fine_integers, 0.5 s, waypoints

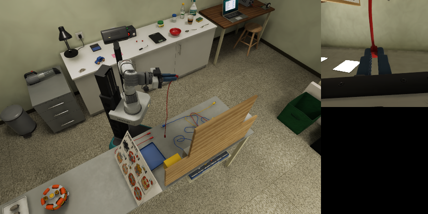R 488 -225 763, 87 48 -11, -48 88 0, 11. Base. Camera 675 -973 1481, -21 59 -78, 95 33 -1
48762,-22504,76348,-4172,16467,3790,1071,0,0,0

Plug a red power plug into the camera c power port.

52181,-17090,64348,-4768,19526,3501,0,30,-7,-6
